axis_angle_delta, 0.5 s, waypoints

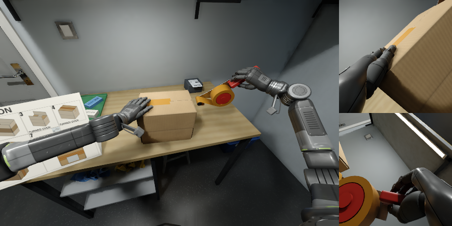R 562 -473 270, 85 20 -49, 29 61 74, 15, tips 14 31 124, 22 61 125, 4 61 125, -12 53 119, -27 58 108. L 548 -10 136, 38 -24 -90, -76 48 -44, 30, tips 56 -104 74, 27 -144 97, 4 -153 102, -18 -145 97, -40 -123 85. Base. Head -15 38. Camera 100 -24 558, 73 -20 -66, -25 -97 1

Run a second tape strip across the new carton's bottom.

right position: -0.3 0.5 0.3; rotation: -0.39 -0.61 0.69 2.3; gripper: 0.0; thumb: 1.0 4.0 -2.0; index: -0.2 -2.0 -0.9; middle: 0.1 -0.9 -0.5; ring: 0.0 0.0 0.0; little: 0.0 0.0 0.0
left position: -0.1 0.1 -0.8; rotation: 0.48 0.88 0.03 1.8; gripper: 2.6; thumb: 0.0 0.0 0.0; index: 0.0 0.3 0.3; middle: 0.1 0.4 0.5; ring: 0.0 0.4 0.4; little: 0.0 0.0 0.0
base: 0.0 0.0 0.0
head: 0.0 0.1
